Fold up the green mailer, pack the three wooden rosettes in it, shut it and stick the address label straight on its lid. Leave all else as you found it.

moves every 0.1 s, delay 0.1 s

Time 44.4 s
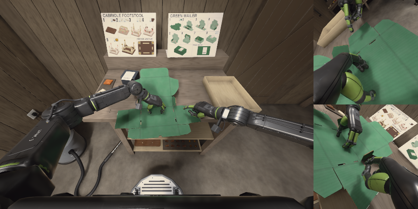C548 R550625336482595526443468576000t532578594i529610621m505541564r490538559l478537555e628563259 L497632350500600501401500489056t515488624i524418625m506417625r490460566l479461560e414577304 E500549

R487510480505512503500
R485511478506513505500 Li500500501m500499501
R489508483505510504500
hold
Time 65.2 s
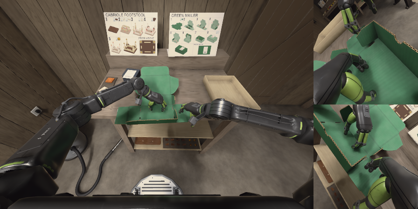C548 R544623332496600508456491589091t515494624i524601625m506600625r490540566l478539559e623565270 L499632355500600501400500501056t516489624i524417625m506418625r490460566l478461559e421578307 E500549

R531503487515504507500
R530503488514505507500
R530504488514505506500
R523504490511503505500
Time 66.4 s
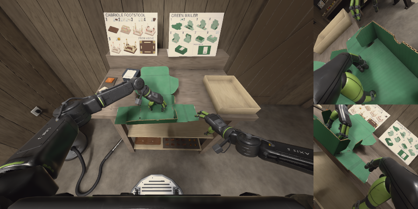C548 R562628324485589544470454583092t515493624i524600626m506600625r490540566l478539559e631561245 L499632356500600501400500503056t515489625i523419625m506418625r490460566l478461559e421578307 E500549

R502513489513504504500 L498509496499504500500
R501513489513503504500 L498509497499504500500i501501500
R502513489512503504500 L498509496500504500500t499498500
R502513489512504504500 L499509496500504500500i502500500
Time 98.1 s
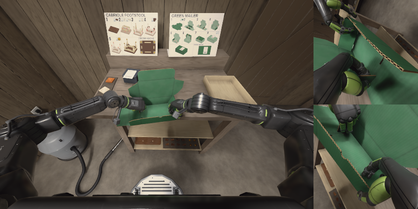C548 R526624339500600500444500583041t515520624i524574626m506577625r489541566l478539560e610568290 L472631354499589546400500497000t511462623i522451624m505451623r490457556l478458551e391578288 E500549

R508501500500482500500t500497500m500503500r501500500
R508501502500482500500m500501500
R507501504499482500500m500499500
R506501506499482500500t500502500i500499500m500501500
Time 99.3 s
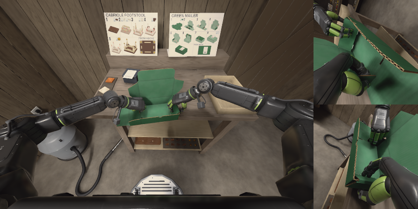C548 R529624349500600500401500514034t516526623i524572625m507577624r490540563l479539557e604565296 L472631354499589546400500497000t511462623i522451624m505451623r490457556l478458551e390578288 E500549

R498500514500482500500
R498500513500483500500t500503500i499497500
R498500509500490500500t500503500i499496500m500498500
R498502504m500498500
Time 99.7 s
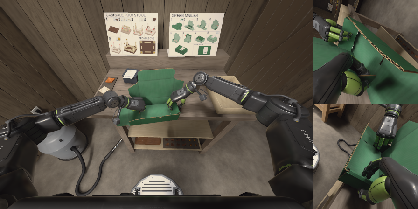C548 R528624354500600499400500491029t516529623i524571625m507574624r490540563l479539557e596567301 L472631354499589546400500497000t511462623i522451624m505451623r490457556l478458551e391578288 E500549

R499502503t500502500i500496500m500498500
R500502503t500502500i500496500m500497500
R501502502i500496499
Rt500503499i499495499m500498500
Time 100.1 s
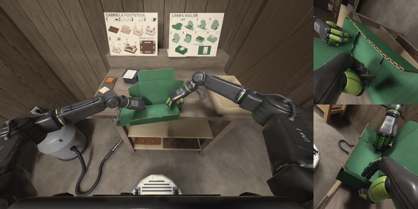C548 R527625355500600500400500491025t516530624i524569625m507571624r490540563l479539557e595568302 L472631354499589546400500497000t511462623i522451624m505451623r490457556l478458551e391578288 E500549

R501502501m500498500
R502502501t500504499
R502502501500500500500t500505499i500495500m500498500
Rt500506498i500495499
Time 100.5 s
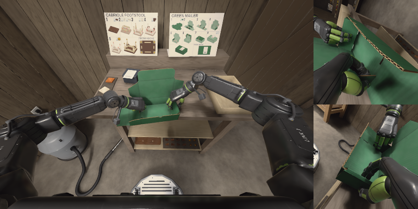C548 R527625355500600500400500490023t516531623i524568625m507570625r490540562l479539557e595568302 L472631354499589546400500497000t511462623i522451624m505451623r490457556l478458551e391578288 E500549

Rt500507498i499494499m499497499r499500500
Rt500509498i499493499m499496499l500500499
Rt500509498r500500499
Rt500511497i499493498m500496499
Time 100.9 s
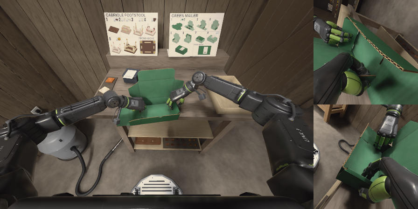C548 R527625355500600500400500490019t516532623i524566626m506567624r490541562l478539556e595568302 L472631354499589546400500497000t511462623i522451624m505451623r490457556l478458551e391578288 E500549

Rt500512497i499492498m500496499
Rt500513496i499492498m500496499l500501499
Rt500514496i499492498m500496499
Rt500516495i499492498m500496499r500500499
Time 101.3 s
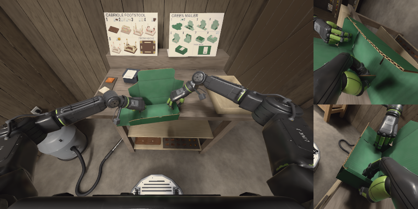C548 R527625355500600500400500490015t516534623i523563625m506564624r490541561l478540555e595568302 L472631354499589546400500497000t511462623i522451624m505451623r490457556l478458551e391578288 E500549

Rt500517495i499492498m500496499
Rt500518494i499491498m500495499
Rt500519493i499490497m500494498l501500499
Rt500520492i499489496m500494498
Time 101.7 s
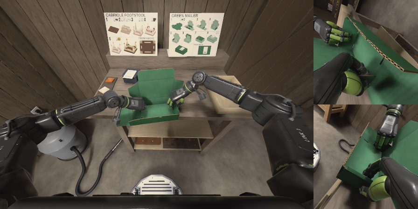C548 R528625355500600500400500490011t516536623i524561625m506562624r490542560l478540555e595568302 L472631354499589546400500497000t511462623i522451624m505451623r490457556l478458551e390578288 E500549

Rt501521491i498489496m500493497r500500499
Rt501522491
Rt501523491i498490497
Rt501524490i499489496
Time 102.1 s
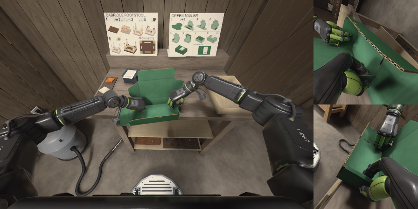C548 R528625355500600500400500490009t516537623i523560625m506561623r490542559l479540554e595568302 L472631354499589546400500497000t511462623i522451624m505451623r490457556l478458551e390578288 E500549

Rt501525489m499494498l500500499
R499500501t501525488i498488495m499493497r500500499
R500499502500499500500t502526488
R500497502t502527487i497487495m500492496
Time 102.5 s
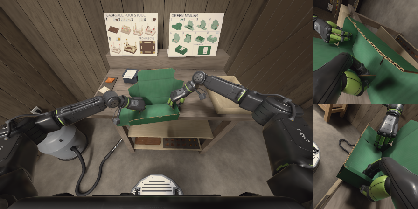C548 R528625355501600500401501489007t516538623i524559625m506561623r490542559l479540553e594567302 L472631354499589546400500497000t511462623i522451624m505451623r490457556l478458551e390578288 E500549

R500497502l500501499
R500497501499500501500t502528486i498486494m500491496r500500499
Rt502529486i498484494m499489496
R499500500t502530485i497483493m499489495
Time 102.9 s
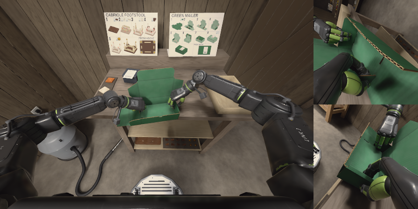C548 R528625356500600500401500489006t516539623i524559625m506560624r490543558l478541552e594567302 L472631354499589546400500497000t511462623i522451624m505451623r490457556l478458551e390578288 E500549

R499501500t503531484i497483493m499488495
R499502500t503532483i497483493r500500499
hold
Rt503534482i497482493m500488494l500500499
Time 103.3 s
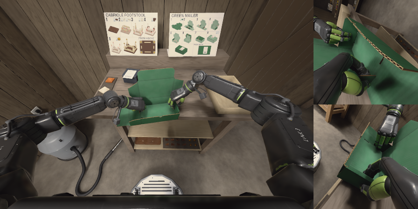C548 R528625356500600500401500489005t516539623i523558625m506560624r490543558l478541552e594568302 L472631354498589546400500497000t511462623i522451624m505451623r490457556l478458551e390578288 E500549

Rt503535481i498482492m500487494r500500499
hold
Rt504536479i497481491m499486493
hold
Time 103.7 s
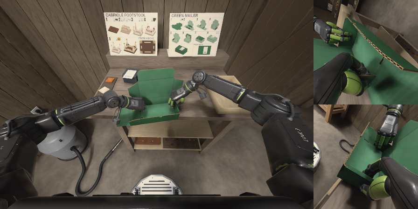C548 R528625356500600500401500489004t516539623i525558625m507559624r490543557l478541551e594568302 L472631354498589546400500497000t511462623i522451624m505451623r490457556l478458551e390578288 E500549

hold
hold
R498505499
R498510499
R498514499
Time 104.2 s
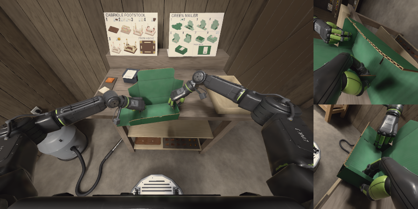C548 R528626356500600501401500489004t517539623i526557625m507558624r490544556l478541551e594568302 L472631354498589546400500497000t511462623i522451624m505451623r490457556l478458551e390578288 E500549

R498518499t504536479m498486492r500500499
hold
R498518498t503529486i496487495m499490495
Rt501511497i498496499m501497499r500500501
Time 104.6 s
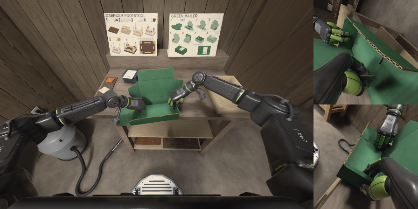C548 R528626357500600502401500489003t517538623i526556624m504557623r490544556l478541551e594569303 L472631355498589546400500497000t511462623i522451624m505451623r490457556l478458551e390578289 E500549

R499518498t500499500i500502500m501502501r500500501
R499519498t500498500i501504500m501504501
Rt500499499i501505500m501505501
R502517498m501503500r500500501
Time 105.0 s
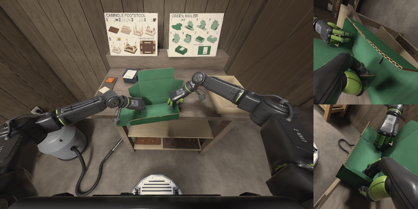C548 R527627357499600503401499489013t517532624i526559624m506560624r490544554l478541551e594569303 L472631354499589546400500497000t511462623i522451624m505451623r490457556l478458551e391578289 E500549

R503517498t500504498
Rt500505498
R504515498t500498499i500507501m500508501r499500507l500500501
R504511498t499496500i499509501m500510502r499499509l501497503
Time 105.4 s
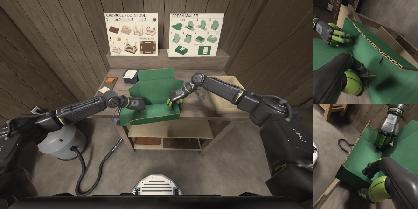C548 R527627357499600503401500489017t517530624i526562624m507563623r490543553l478541551e594569303 L472631354499589546400500497000t511462623i522451624m505451623r490457556l478458551e391578289 E500549

R503507498t498495500i498509500r499499515l501498505
R503503498t498496501i498506501m500501501r500499514l501499503
R502500498t499498501i498502500l501500502e500496501
R501499498i499498500r500501510l501500502
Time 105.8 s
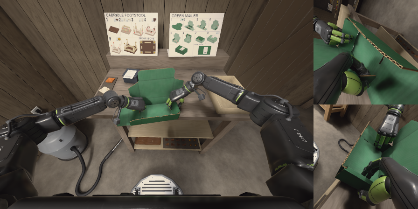C548 R527626356500600502401500489033t515525624i524573626m507572626r490541562l478539556e594568302 L472631354499589546400500497000t511462623i522451624m505451623r490457556l478458551e391578288 E500549

R500497498m500498499r499501510
R500498499m499497499r499500509l500500502
Ri500499500r500500505l500500502
hold
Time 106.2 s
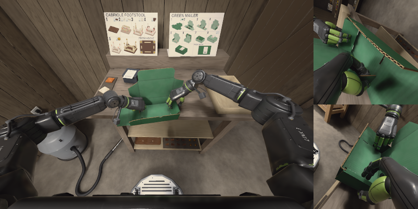C548 R527624356500600500401500489031t515525624i523570625m506570625r489541572l479539558e594567302 L472631354499589546400500497000t511462623i522451624m505451623r490457556l478458551e391578288 E500549

Rr501498502
Rt500505500i500495500m500499500r500499496
Ri500490500m501500500r500499494
R503502500t500505500i500495500r500500493
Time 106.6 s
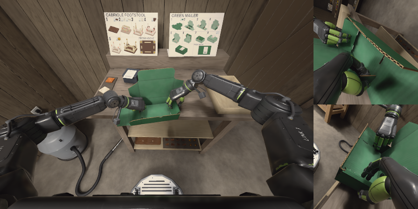C548 R527624356500600500401500489025t515528624i524566626m506569625r490540570l479539559e594567302 L472631354499589546400500497000t511462623i522451624m505451623r490457556l478458551e391578288 E500549

Rt500505500i500502500m500501500
R503501500500499500500t500504500
Rt500500499i500497500m500499500
R501500501t501514495i499487497m500492497r500500498l500500499
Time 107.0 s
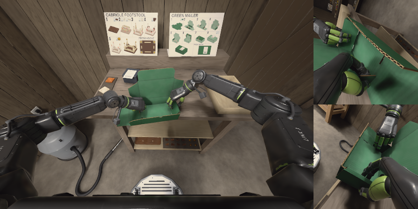C548 R528624356500600500401500488022t515532624i524568626m506570625r490540566l479539559e594567302 L472631354498589546400500497000t511462623i522451624m505451623r490457556l478458551e390578288 E500549

Rt503529487i498479494m499484494r500500497l500500498
R501500500t505538479i496476490m499481491r500500497l501500497
R501499500t505536480m499485494r500500497
R501499500i497479491r500500497l501501498
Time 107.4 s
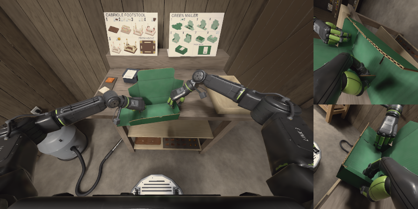C548 R528625356500600500401500488010t515538622i522562625m506563623r490541562l479539556e594567302 L472631354498589546400500497000t511462623i522451624m505451623r490457556l478458551e390578288 E500549

Rm500486494l501501498
R501499500r500500497l500500498
Ri496479491l500500498
hold
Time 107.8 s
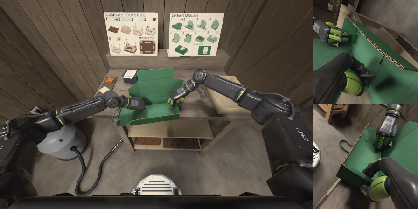C548 R529625356500600500401500488009t516539622i525562625m507563623r490540559l479540553e594567302 L472631354499589546400500497000t511462623i522451624m505451623r490457556l478458551e390578288 E500549

Rt504533482r500501498l500501498
R501500500
R501501500
R501502500i496478491r500501498l500501499
R500502500
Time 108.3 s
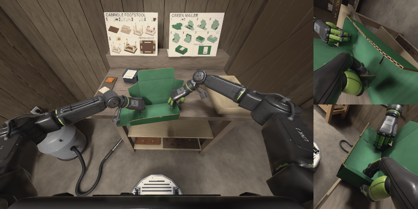C548 R529625356500600500401500488009t516539622i524562625m507563623r490541557l478541552e594567302 L472631354499589546400500497000t511462623i522451624m505451623r490457556l478458551e390578288 E500549

hold
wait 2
R500508500
R500513500
R500519499
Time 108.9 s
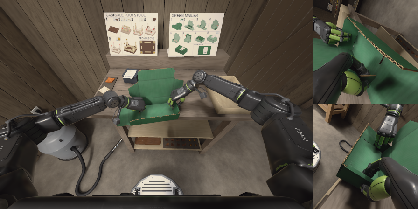C548 R528625357499600500401499488009t516539622i524562625m507563623r490542556l478541551e594568303 L472631354498589546400500497000t511462623i522451624m505451623r490457556l478458551e390578288 E500549

R499523499
R500524499
Rt505534481i496480492m498486494r499501500
hold
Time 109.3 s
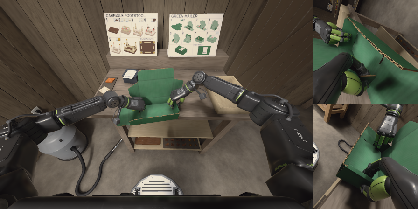C548 R528626358498600502401498488008t516538622i524561625m506562622r490543555l478542551e594569303 L472631355498589546400500497000t510462623i522451624m505451623r490457556l478458551e391578289 E500549

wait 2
R500517500
R500512500
R500507500
R500502500t504527487i497485494m500490496
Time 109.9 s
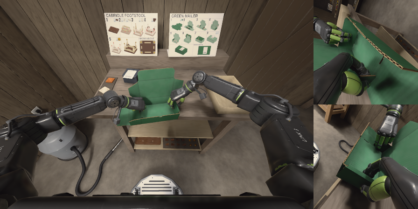C548 R528626357499600501401499488008t515538622i524561625m506562622r490543555l478542551e594568303 L472631354499589546400500497000t510462623i522451624m505451623r490457556l478458551e390578289 E500549

R501502500t501510497i499495499m500496499
R502502499t500499500i500501500m500501500
R504502499t500498500i500502500m500502500
R505502498500501499500t500501499i500499499m500499499
